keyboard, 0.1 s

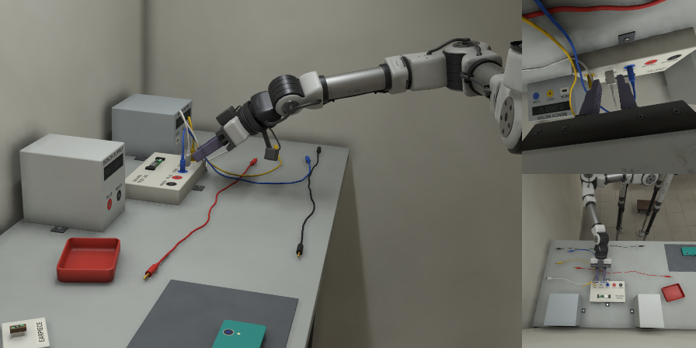R -98 457 1356, -75 64 16, -20 2 -98, 27. Camera 524, 2 34 94, 100 -6 0

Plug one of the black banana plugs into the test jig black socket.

> d14 r6 w9 e4
